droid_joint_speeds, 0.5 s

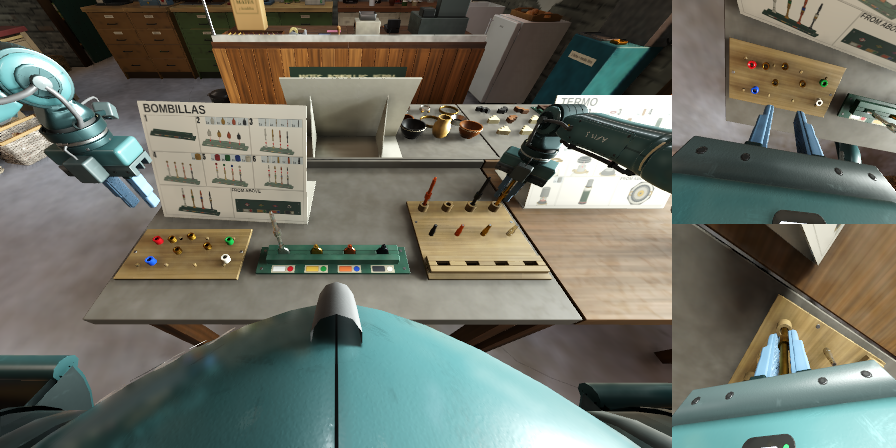R joints 88 46 -104 46 -80 78 -136, 572 -467 65, 0 0 -100, -71 -71 0, 15. L joints 107 73 -101 105 -84 95 -148, 421 377 190, 0 1 -100, 0 -100 -1, 30. Torso joints 368. Base. Head 0 50. Camera 106 0 491, 64 0 -77, 0 -100 0

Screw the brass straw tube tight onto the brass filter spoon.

[0.22, 0.05, 0.03, 0.09, -0.04, 0.23, 0.04, 0.92, 0.00, 0.00, 0.00, 0.00, 0.00, 0.00, 0.00, 0.73, 0.000, 0.000, 0.000, 0.000, 0.00, 0.00]
